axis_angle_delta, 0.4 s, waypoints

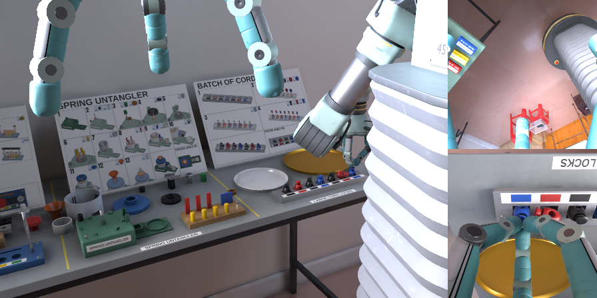R 11 -543 60, 0 1 -100, 97 -24 0, 3, tips 0 -9 147, 8 5 146, -8 5 147. L 538 260 497, 0 0 -100, 0 -100 0, 142, tips 0 82 147, 71 -41 147, -71 -41 147. Base. Camera 536 581 553, -12 -93 -34, -99 15 -5

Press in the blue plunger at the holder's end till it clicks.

right position: 0.0 0.0 -0.7; rotation: -0.43 -0.09 0.90 1.1; thumb: 0.0 -0.1 0.0; index: 0.0 0.0 -0.1; middle: 0.0 0.0 -0.1
left position: 0.0 0.0 0.0
base: 0.0 0.0 0.0
